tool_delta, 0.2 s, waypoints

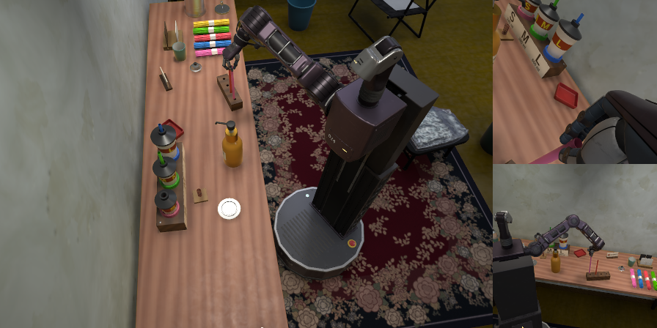R -69 1092 1170, 0 100 0, -87 0 -50, 5, tips 12 29 105, 20 43 106, 5 50 105, -8 34 50, -18 34 45. Base. Camera 2160, -1 85 52, 100 1 0

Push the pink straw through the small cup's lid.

R530538473500500498496t500502499i500498499m500498499r500501501l500500501 B500500500
